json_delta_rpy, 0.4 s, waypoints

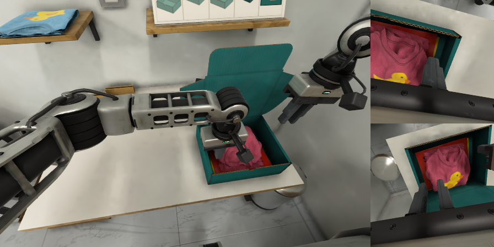R 358 -323 1003, 0 14 -99, 0 99 14, 20. L 342 -147 883, 0 -5 -100, -1 100 -5, 0. Base. Head -8 50. Camera 116 -11 1320, 64 -9 -77, -14 -99 0

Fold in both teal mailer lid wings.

{"right": {"position": {"x": 0.9, "y": -2.7, "z": 21.1}, "rotation": {"roll": 0.5, "pitch": 0.5, "yaw": -1.5}}, "left": {"position": {"x": 0.8, "y": 1.5, "z": 24.6}, "rotation": {"roll": -0.2, "pitch": 0.5, "yaw": 1.7}}}
